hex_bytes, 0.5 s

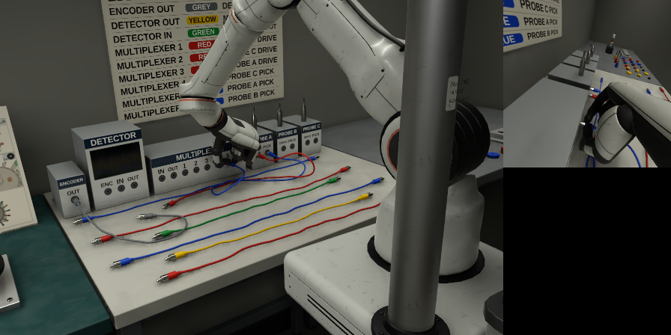R -77 442 1254, -18 92 34, 88 0 47, 0, tips 21 50 154, 26 78 158, 9 64 89, -14 61 80, -31 60 72. Base. Camera 482, -2 34 94, 100 4 0

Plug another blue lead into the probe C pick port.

76C8D661F8048047F1E888187AC7FE7EB8917F08017EA8698037C88637FF7DF84C800800800
